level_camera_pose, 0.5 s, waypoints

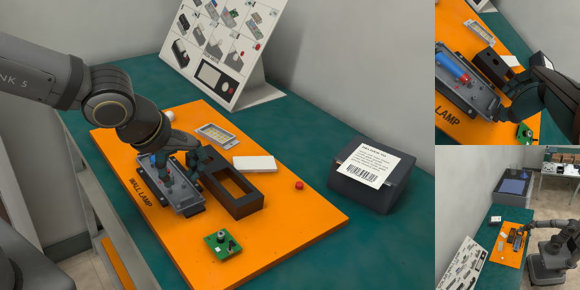R -52 419 494, -1 100 0, 84 1 55, 32, tips 13 17 104, 17 61 106, 4 62 105. Camera 499, 2 58 81, 100 -3 0
R487605374499600500584501555032t500500500i500500500m500500500

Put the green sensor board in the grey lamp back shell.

R503606352499600500584501555031
